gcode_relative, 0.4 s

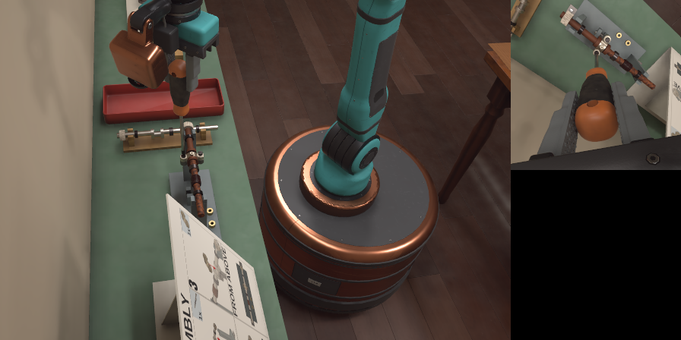R 629 210 1176, 0 0 -100, -66 75 0, 31. Camera 783 827 1684, -29 -59 -75, -93 36 8

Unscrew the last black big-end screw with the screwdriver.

G91 G1 X2.6 Y-0.1 Z0.1 A0.2 B0.0 C46.4 S0.2
